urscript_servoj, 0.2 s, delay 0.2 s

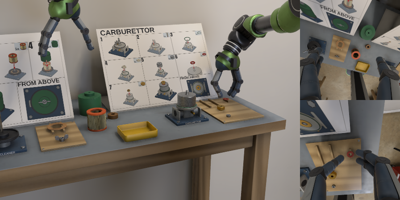R joints 18 24 53 40 -83 77, 582 -312 39, 0 0 -100, -22 -97 0, 28, tips 0 -23 146, 12 22 147, -12 22 147. L joints 6 43 54 40 -98 88, 715 220 239, 4 0 -100, 0 -100 0, 126, tips 0 75 145, 12 -74 147, -12 -74 147. Torso joints 826. Base. Camera -308 627 423, 79 -54 -31, -57 -82 -1
servoj([0.3203, 0.4119, 0.9248, 0.7024, -1.4522, 1.3488]) # right
rq_move(199) # right
set_thumb([0.000, -0.023, 0.146]) # right
set_index([0.012, 0.022, 0.147]) # right
set_middle([-0.012, 0.022, 0.147]) # right
servoj([0.1125, 0.7459, 0.9512, 0.7057, -1.7066, 1.5397]) # left
rq_move(0) # left
set_thumb([0.000, 0.075, 0.145]) # left
set_index([0.012, -0.074, 0.147]) # left
set_middle([-0.012, -0.074, 0.147]) # left
set_torso([0.826])
set_base([0.000, 0.000, 0.0000])

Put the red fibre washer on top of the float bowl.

servoj([0.3184, 0.4385, 0.8318, 0.7070, -1.4049, 1.3003]) # right
set_thumb([0.000, -0.024, 0.146]) # right
set_middle([-0.012, 0.022, 0.146]) # right
servoj([0.1127, 0.7450, 0.9532, 0.7059, -1.7074, 1.5402]) # left
set_base([0.000, 0.000, -0.0002])
